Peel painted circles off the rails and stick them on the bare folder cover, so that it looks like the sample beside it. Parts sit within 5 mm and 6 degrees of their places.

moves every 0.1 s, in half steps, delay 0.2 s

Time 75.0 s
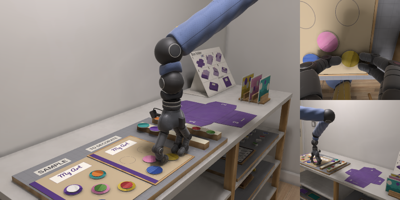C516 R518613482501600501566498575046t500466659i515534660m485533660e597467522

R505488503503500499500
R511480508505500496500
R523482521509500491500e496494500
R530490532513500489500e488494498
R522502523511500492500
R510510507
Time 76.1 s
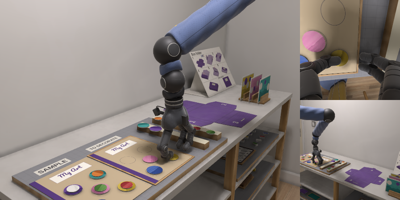C516 R523612488507599509565489575046t500465657i515534660m485534660e596466522

R503490504t500498503i500501500
R499474511500500500500t500497503
R490458527
R483448545497500501500t500500499
R473452567496500503500
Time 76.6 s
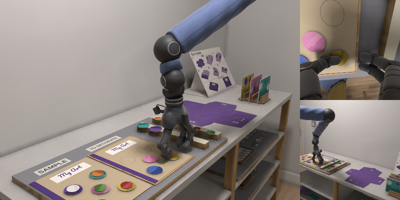C516 R523610489507599508565489575048t500464659i515534660m485534660e597466522

R469462583496502503500t500501499
R464474592495500504500
R462484596495500504500
R463490598497500505500
R465496590498500504500
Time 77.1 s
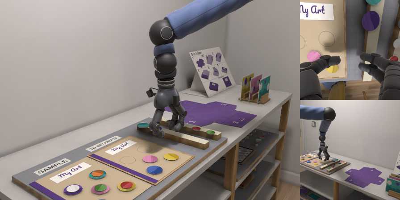C516 R514600511504600504565494575048t500464659i515535660m485534660e604463523

R471502575498500504500e470498497
R476506557
R486506535501500503500
R497508519501500503500
R502504505
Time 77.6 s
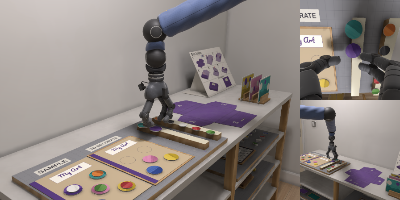C516 R506601530502600501566498575048t500464659i515535660m485534660e600463523

hold
hold
R501510498
R501522498
R501524498
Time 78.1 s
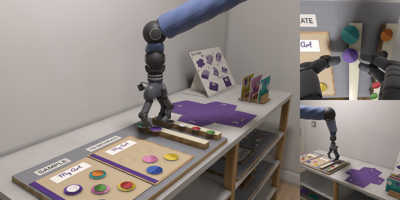C516 R506602533501600501566499576048t500464659i515535660m485534660e600463523

R501516498
R502510496
R502504496
R502500496
hold
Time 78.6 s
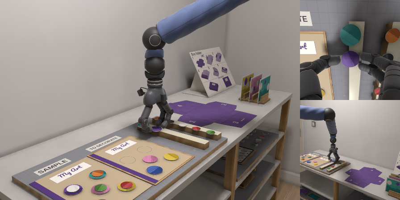C516 R506608533501600501566498575048t500464659i515535660m485534660e597464522

hold
R501496498m500501500
R502492496
hold
hold
R501494498
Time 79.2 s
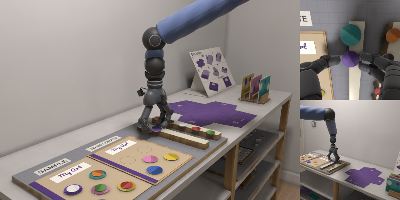C516 R505608533501600501566498576048t500464659i515535660m485535660e597465522

hold
hold
hold
Rt500505500i500495500m500495500
hold
Ri500495500m500495500
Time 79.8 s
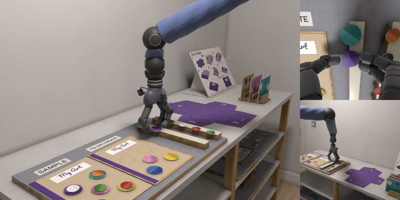C516 R505607533501600501566499575048t500464659i515535660m485535660e598464522

Rt500506500i500499500m500495500
Rt500501500m500499500
Rt500502499i500498499m500498499
Rt500503498i500496498m500497498
hold
R502494496
R502486496i500496499
R498478490t500504498m500496499
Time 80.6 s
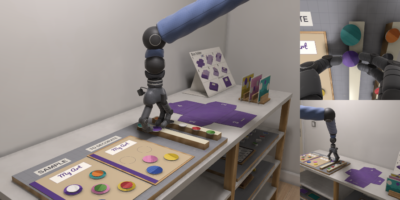C516 R505607533501600501566499576040t500468659i515531660m485531660e598464522

R494474474t500505498
R484474450
R473480429
R464488410
R461494400
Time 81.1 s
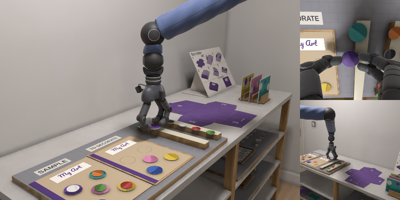C516 R503602526500600501566499575040t500468659i515531660m485531660e598464522

R460498397e440502486
R460500397e434500483
R460504397
R461508395
R463510403
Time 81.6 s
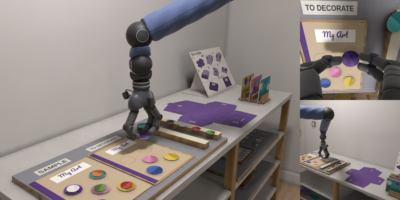C516 R492602500501600502566498575040t500468659i515531660m485531660e585464519

R467512417
R477514438
R483512455
R493510471e476504489
R499506486
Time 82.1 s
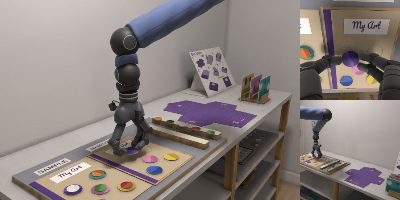C516 R483607478501600501566498575040t500468659i515531660m485531660e568467513

R501502494
hold
hold
hold
R499508502
R496518503
